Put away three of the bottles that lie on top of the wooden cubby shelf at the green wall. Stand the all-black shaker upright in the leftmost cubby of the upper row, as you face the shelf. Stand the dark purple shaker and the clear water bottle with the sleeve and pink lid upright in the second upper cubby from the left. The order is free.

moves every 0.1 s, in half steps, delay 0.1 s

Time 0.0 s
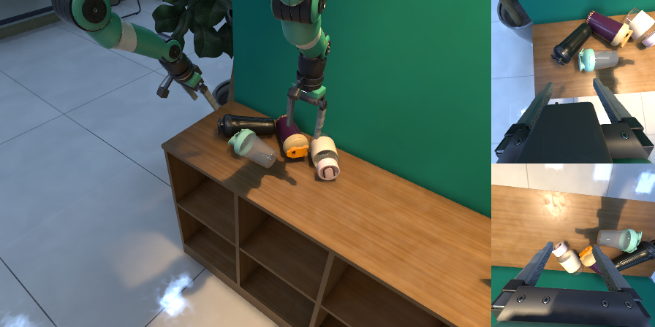C542 R538651458500600500423500564080e521547418 L467651493531588537577500436080e418557434

hold
B499504499
B496513498
B492527496
B488540494
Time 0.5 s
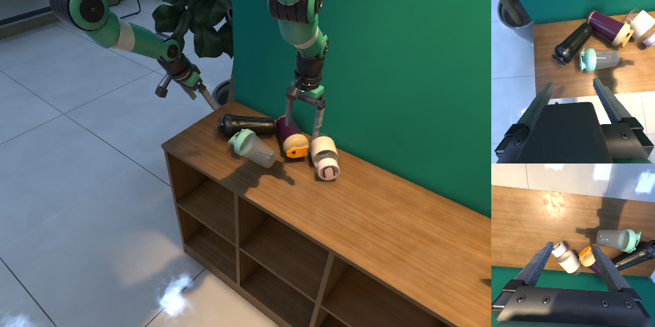C542 R536651459500600500423500564080e519547419 L464651494531588537577500436080e416557435

B484551491
B482559490
B481563490
B481564490
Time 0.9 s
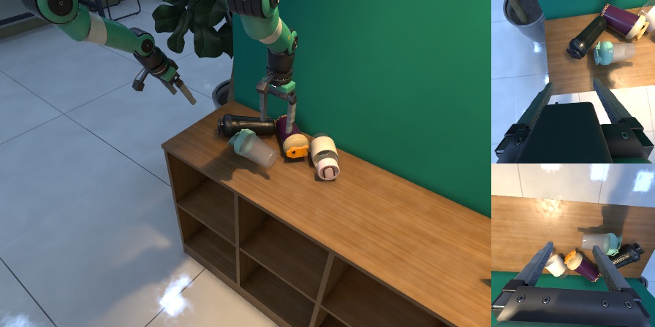C542 R516652466500600500425500566080e501547425 L446651503531588536575500434080e399557444

B481562490
B483556490
B486547492
B489536494
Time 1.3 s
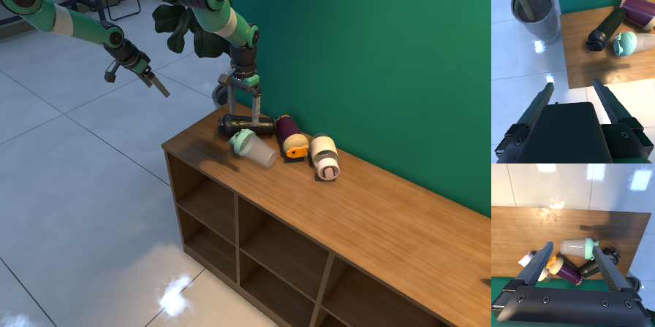C542 R494652475500600500426500568080e477547435 L425651513532588535573500432080e376557456

B493523496
hold
hold
hold
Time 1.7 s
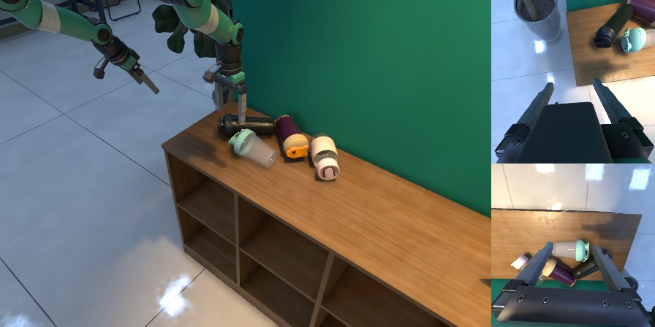C542 R487652478500600500427500569080e467547439 L418651517533588535573500431080e366557462

hold
hold
R506500497500498497500 L501500501501502501500
R533502487498486485500 L512494508509510505500
R568502476494470468500 L526488516517522511500
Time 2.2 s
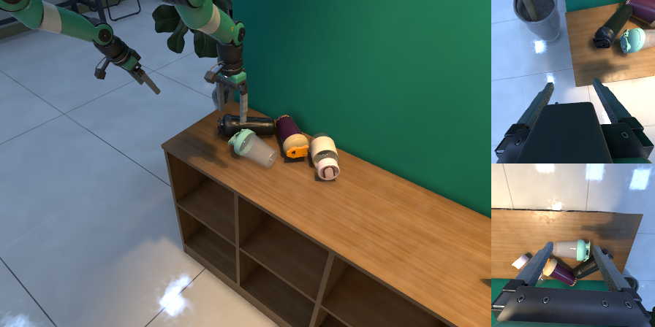C542 R488651477500600500427500568080e467547439 L419651517533588535573500431080e366557461

R615496467489448447500 L546478526530536517500
R648486462484430431500 L564468534541546521500
R666472467481416420500 L578458536548550522500
R666458476478406417500 L588452532552552520500
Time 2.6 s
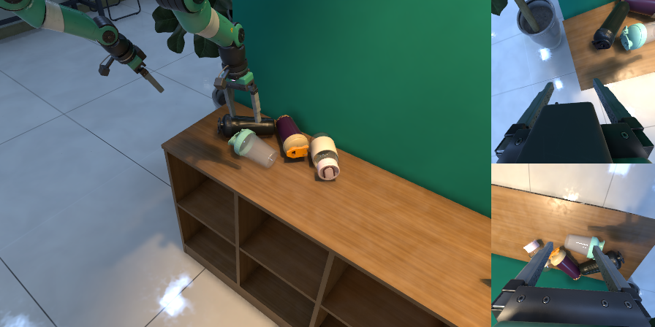C542 R500651473521598499417519552080e466549436 L423648520532586540561514422080e367557465

R651446486475400418500 L594448524553552516500
R631440496473398421500 L596448520554550515500
R608440501470394426500 L595452514553552513500
R586446503469392433500 L593460514553556513500
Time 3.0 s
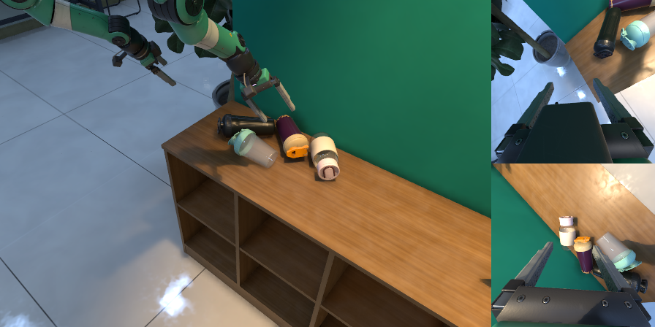C542 R524645471557582509418557506080e465552429 L437641524536577553537541416080e370558469

R565456500469388442500 L594472521555568517500
R551464498470390450500 L595482533558580523500
R542468498476400461500 L597484543561592529500
R538470500482414470500 L597484543562602530500
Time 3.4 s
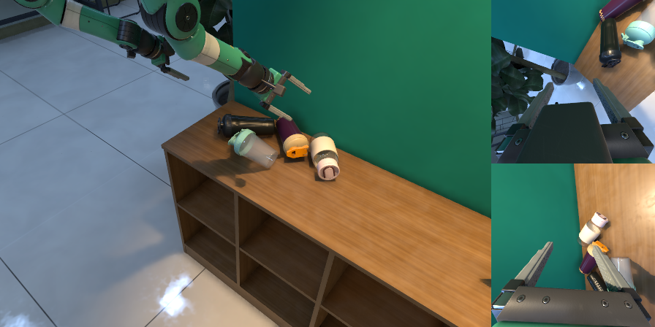C542 R537638471569564534450576458080e464555419 L451636528548564559506565425080e377558473

R535470500486430477500 L589480539561604531500
R535470500488442481500 L579478529559604530500
R534472499486450482500 L563480520555598529500
R534474499486454482500 L549482512552594526500
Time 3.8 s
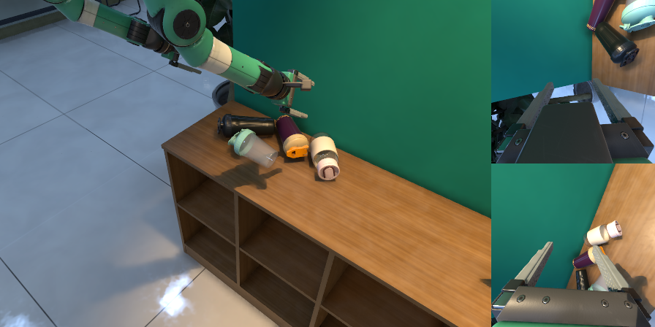C542 R542634471559558555484576437080e468555415 L465633534567556548462582457080e386557479

R528480496487462485500 L534488507543582524500
R524484495488468489500 L520492502536568520500
R515490495 L510496501523544513500
hold
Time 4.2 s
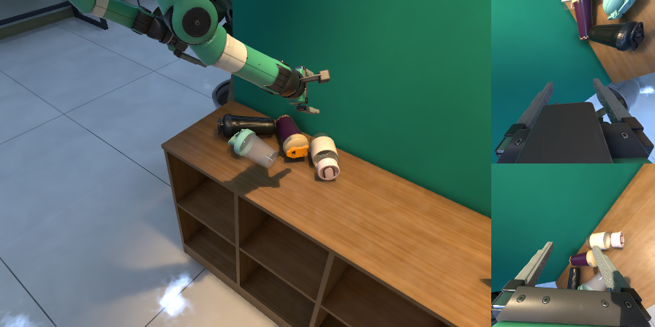C542 R547630471552558563502573431080e473553414 L471631536577556530442581496080e390556486

R503498500499496499500 L500500500506510503500
hold
hold
hold
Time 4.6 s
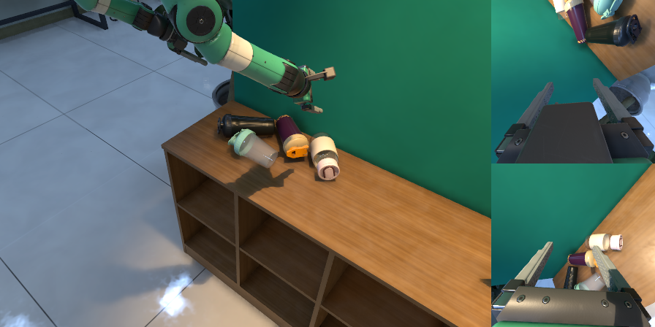C542 R548629471549558565508571430080e475553414 L472631536578557524439579511080e391555488

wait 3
L503500500
hold
L503498500
hold
hold
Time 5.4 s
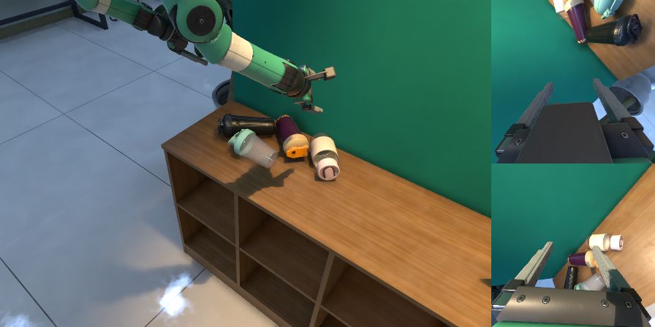C542 R548629471549558565509571430080e475553414 L472631536579557524439579512080e391555488

hold
hold
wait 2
Re494508497 Le496506496
hold
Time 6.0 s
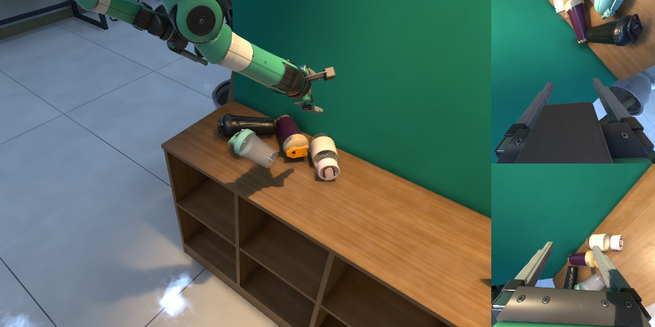C542 R548629471549558565509571430080e475553414 L472630536579557524439579512080e391555488

R500498500e486520495 Le490518491
Re483524492 Le490522488
Re478530491 Le487526485
Re478532491 Le485530484
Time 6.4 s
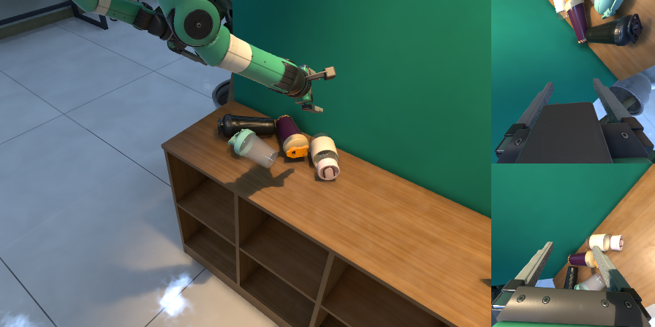C542 R548629471549558565509571430080e474555413 L472630536579557524439579512080e390557487

Re478534491 Le485532484
Re478538491 L500498500e484536482
Re478540491 Le484538482
Re477544492 Le484542482
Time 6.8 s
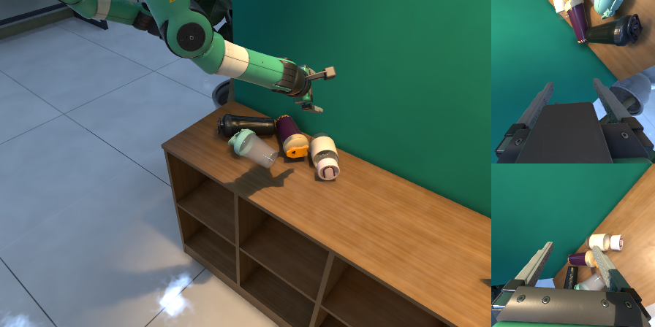C542 R548629471549558565509571430080e470560412 L472630536578557523439578512080e388561485

Re478546491 Le484544482
Re478548491 Le485546484
Re480550492 Le485548484
Re480552492 Le487552485
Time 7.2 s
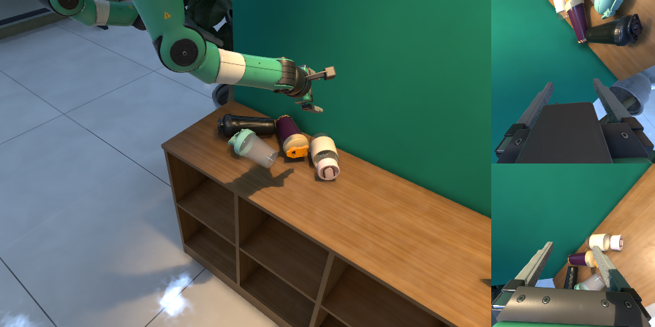C542 R548629471549558565508571430080e467566411 L472630536578557523439578512080e386568482

Re481556494 Le487554485
Re484558494 Le488556486
Re486560495 Le488558489
Re488560495 Le490560491
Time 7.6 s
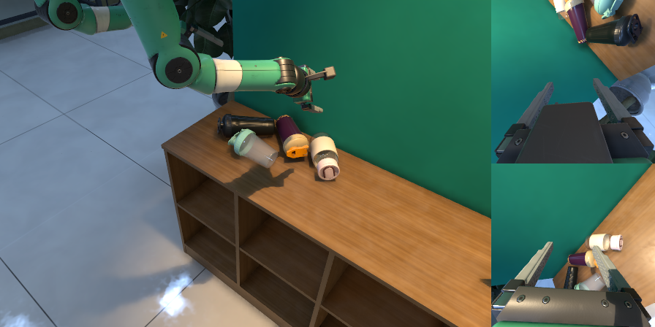C542 R548629471549558565508571430080e464574410 L472630536578557523439578512080e383575480

Re490562496 Le491560492
Re493562496 Le493560493
Re494560497 Le494560495
Re496560499 Le497560497
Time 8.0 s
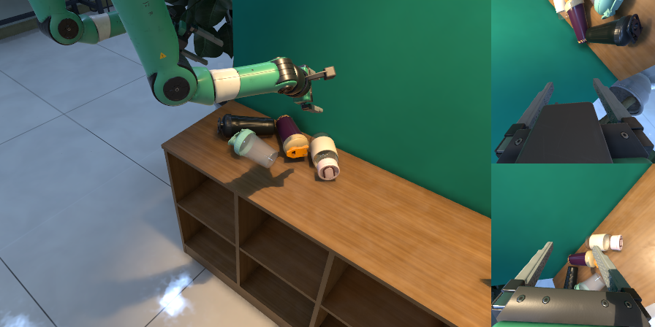C542 R548629471549558565508571430080e462583409 L472630536578557524439578512080e382584478

Re499560499 Le499560499
Re501560501 Le500560500
Re504560501 Le501560501
Re506560503 Le503560503
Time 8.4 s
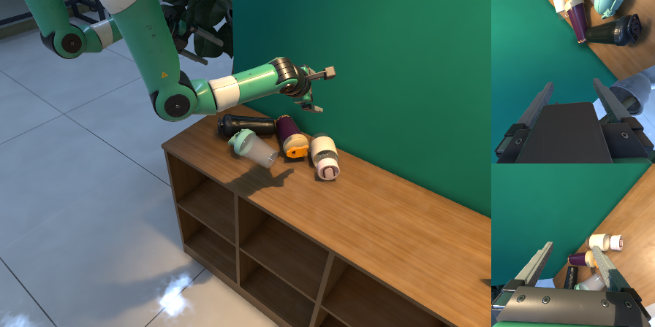C542 R548629471549559565508571430080e461592409 L472630536578557524439578512080e381593478

Re509560502 Le506560505
Re510560504 Le507560507
Re513558504 Le509560508
Re514558505 Le510560509
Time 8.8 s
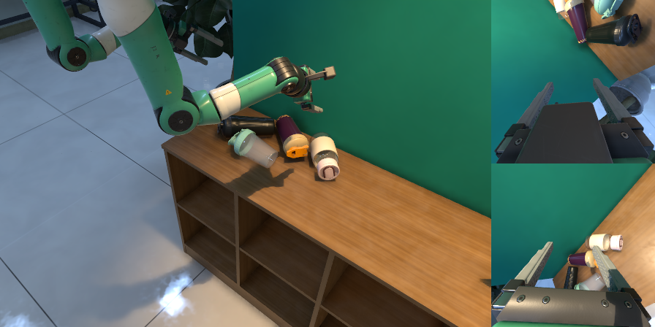C542 R548629471549558565508571430080e462601409 L472630536578557524439578512080e382602478

Re516558506 Le510560512
Re519558506 Le513560515
Re520558508 Le515560516
Re523556508 Le516558518
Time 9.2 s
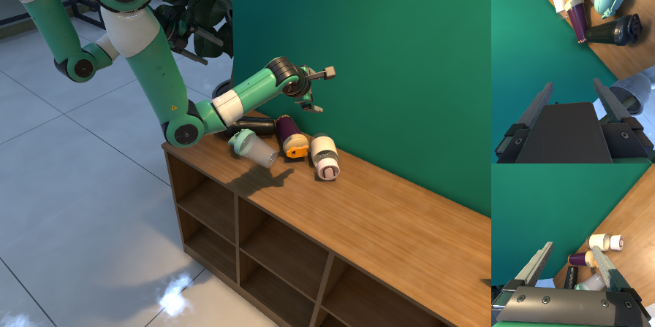C542 R548629471549558565508571430080e464610410 L472630536578557524439579512080e383611479

R501500501500498500500e524554509 Le518556519
Re526552510 Le519554520
Re527552509 Le521554522
Re529552510 Le522554523
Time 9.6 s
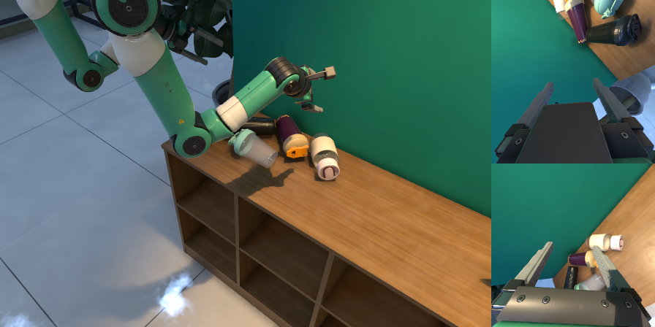C542 R548629471549558565509571430080e467618411 L472630536578557524439579512080e385620482

R500500500e530552511 Le524554524
Re532550513 Le527552527
Re533548511 Le528550529
R500500500e535546513 Le530548530
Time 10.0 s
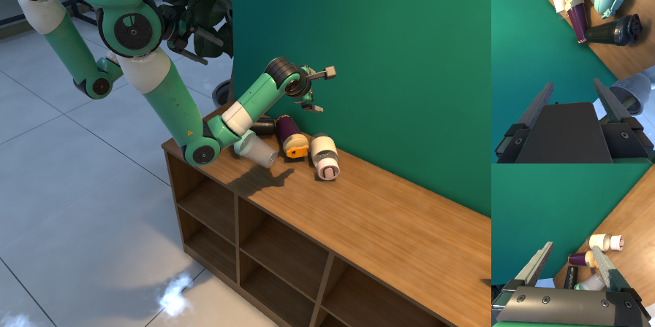C542 R548629471549558565509571430080e471626412 L472630536579557524439579512080e389628485

Re536546514 Le530548530
Re539544514 Le531546534
Re540542515 Le533546535
Re539540514 Le533542535
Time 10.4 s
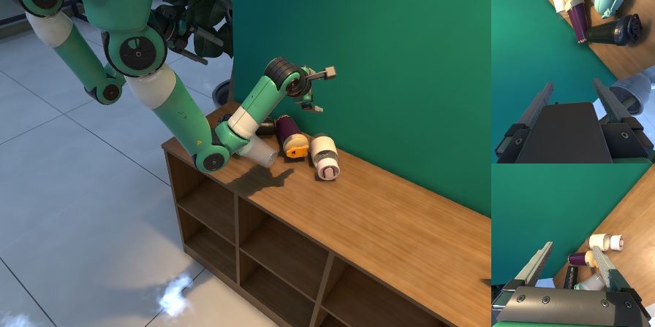C542 R548629471549558565509571430080e477633414 L472630536578557524439579512080e393635490

Re536534514 L500502500e531536531
Re533530511 Le528530529
Re529524510 Le525526526
R500502500e526522510 Le524522524
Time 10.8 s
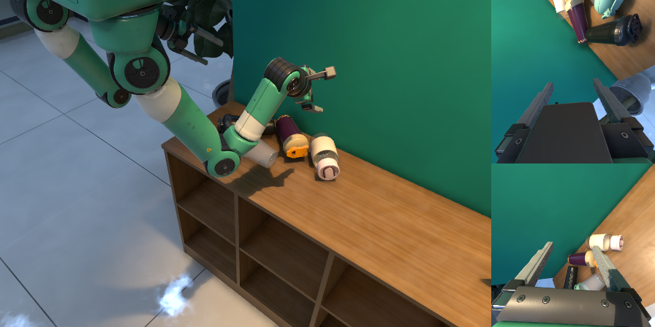C542 R548629471549558565509571430080e482638416 L472630536579557524439579512080e397641495

Re524520509 Le521520522
Re522518509 Le519518520
Re520514508 Le518514519
Re517512508 Le515512516
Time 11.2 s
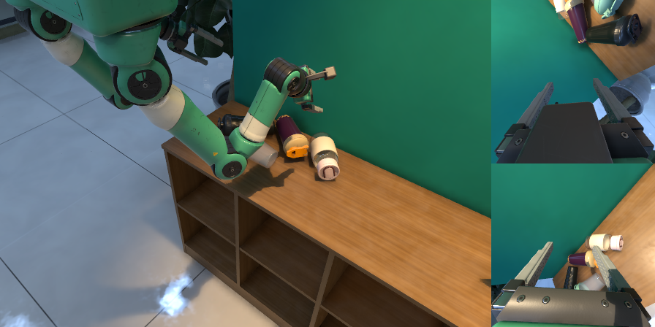C542 R548629471549558565509571430080e486642418 L472630536578557524439579512080e400644498

hold
Re512510505 L500502500e510508512
Le510508509
hold
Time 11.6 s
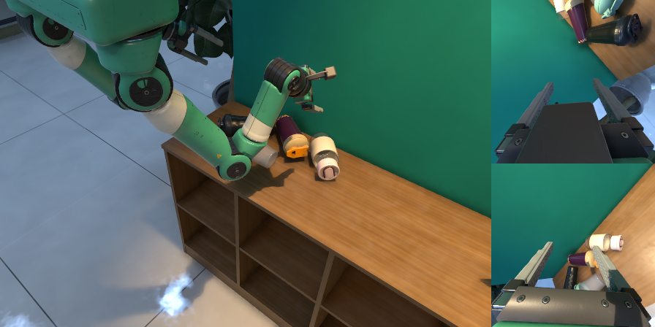C542 R548629471549558565509571430080e489643419 L472630536579557524439579512080e402646500

hold
hold
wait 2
R500506500e500506500 L500506500e501506501
R500518500e500518500 L500516500e501516501
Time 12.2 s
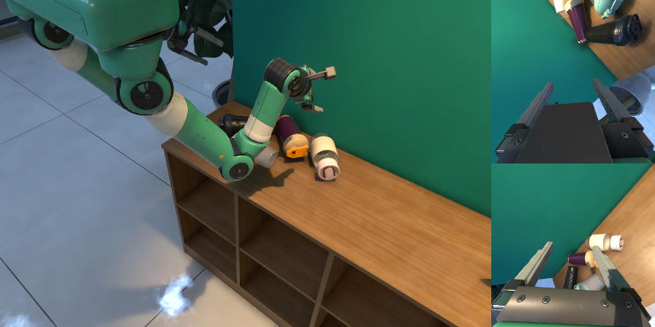C542 R548629471549558565509571430080e490644419 L472630536579557524439579512080e403647501

R500532500e500532500 L500532500e501532501
R500550500e497548500 L500548500e500546500
R500564500e493560499 L500564500e496560496
R500572500e491566498 L500572500e493566493
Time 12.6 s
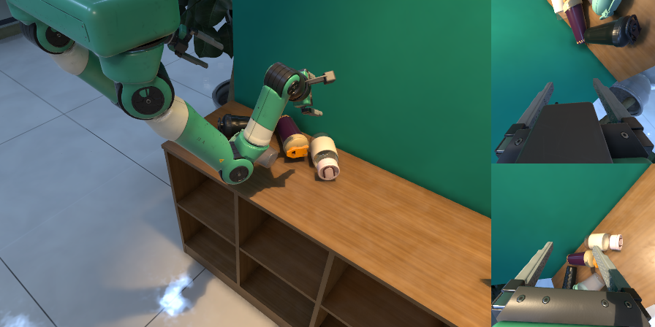C542 R548633471549558565509571430080e490647419 L472634536579557524439579512080e403650501

R500570500e493566499 L500570500e496566496
R500568500e496566499 L500568500e496564496
R500564500e497564500 L500566500e499562499
R500564500e497562500 L500564500e499562499
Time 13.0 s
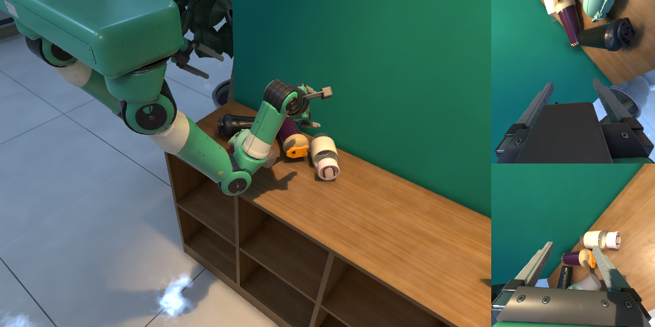C542 R548643471549558565509571430080e489657419 L472644536579557523439579512080e402660500

R500562500e497562500 L500562500e500560500
R500560500e500560500 L500560500e500560500
R500558500e501560501 L500558500e501558501
R500558500e501560501 L500558500e501560501
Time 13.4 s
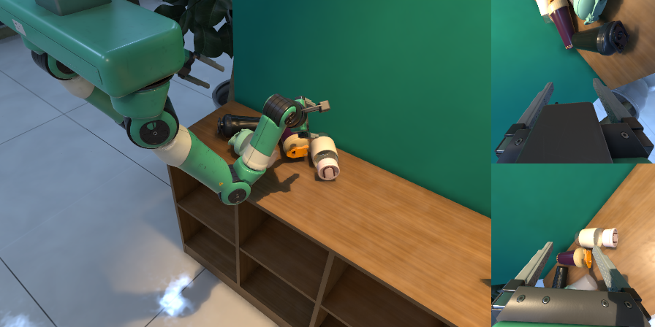C542 R548653471549558565509571430080e488666419 L472654536579557524439579512080e402669500

R500560500e501560501 L500560500e501560501
R500560500e501560501 L500560500e501560501
R500556500e503560503 L500558500e504558504
R500548500e510554504 L500548500e510552509
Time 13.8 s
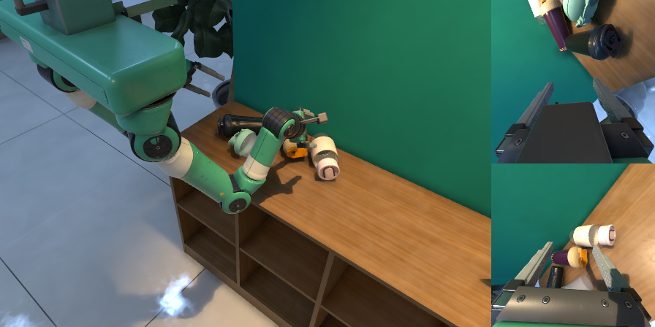C542 R548662471549558565509571430080e489675419 L472663536579557524439579512080e402678500

R500532500e509538502 L500532500e509538508
hold
hold
hold
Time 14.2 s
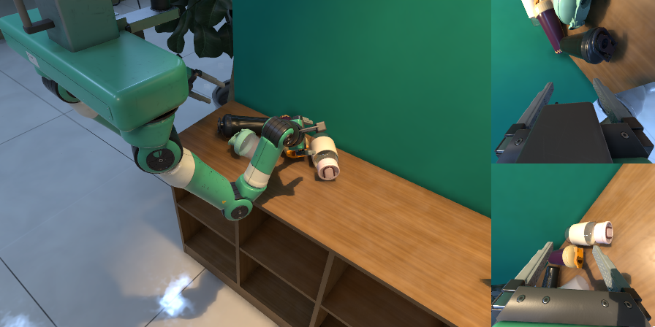C542 R548667471549558565509571430080e490682419 L472669536579557524439579512080e403685501

hold
R515514498497480497500 L506504500506514505500
R529526494495458493500 L513506504515530511500
R545536487488428484500 L527510503523548516500
